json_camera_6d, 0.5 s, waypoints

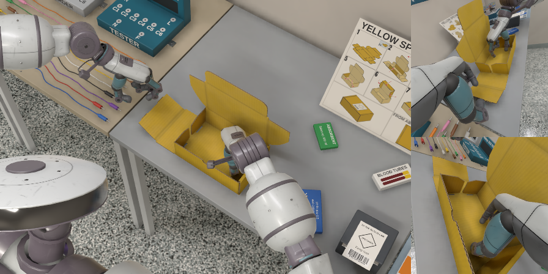R 75 64 1696, 0 54 84, -13 -84 53, 37, tips 21 19 152, 21 98 154, 9 55 85. L -195 -108 1706, 8 67 74, -99 10 2, 23, tips 24 -28 133, 25 -89 135, 9 -54 93. Base. Camera 1483, 0 -54 -84
{"right": {"position": [0.075, 0.064, 1.696], "rotation": [-0.991, 0.114, -0.068, -0.132, -0.837, 0.531], "gripper": 0.037, "thumb": [0.021, 0.019, 0.152], "index": [0.021, 0.098, 0.154], "middle": [0.009, 0.055, 0.085]}, "left": {"position": [-0.195, -0.108, 1.706], "rotation": [0.065, 0.736, -0.673, -0.995, 0.101, 0.015], "gripper": 0.023, "thumb": [0.024, -0.028, 0.133], "index": [0.025, -0.089, 0.135], "middle": [0.009, -0.054, 0.093]}, "base": [0.000, 0.000, 0.000]}

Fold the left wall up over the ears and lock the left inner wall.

{"right": {"position": [0.076, 0.077, 1.711], "rotation": [-0.991, 0.114, -0.067, -0.132, -0.831, 0.540], "gripper": 0.042, "thumb": [0.021, 0.015, 0.153], "index": [0.021, 0.101, 0.154], "middle": [0.009, 0.055, 0.090]}, "left": {"position": [-0.202, -0.110, 1.708], "rotation": [0.130, 0.716, -0.686, -0.988, 0.156, -0.024], "gripper": 0.023, "thumb": [0.025, -0.028, 0.133], "index": [0.025, -0.089, 0.135], "middle": [0.009, -0.055, 0.093]}, "base": [0.000, 0.000, 0.000]}
